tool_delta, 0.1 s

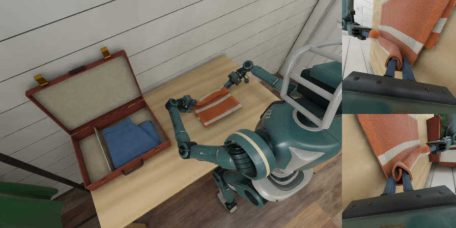R 283 972 813, -72 56 -40, -52 -82 -22, 17. L 75 973 701, 73 56 40, -46 83 -32, 17. Base. Camera 1006, -8 84 54, 100 9 0

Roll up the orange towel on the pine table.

R500498496 L500502496 B500500500
